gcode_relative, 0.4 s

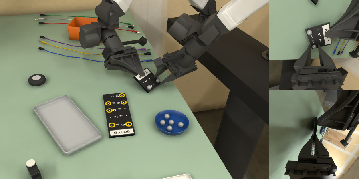R 447 -68 34, -16 86 -49, -25 45 86, 5. L 401 -33 24, 26 -44 -86, 27 -82 50, 25. Camera 776 644 563, -32 -73 -60, -93 38 3

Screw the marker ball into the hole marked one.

T1 G91 G1 X0.0 Y0.0 Z0.0 A0.0 B0.0 C0.0 S0.0
T2 G91 G1 X-6.1 Y0.1 Z1.0 A-4.7 B14.6 C24.0 S25.8
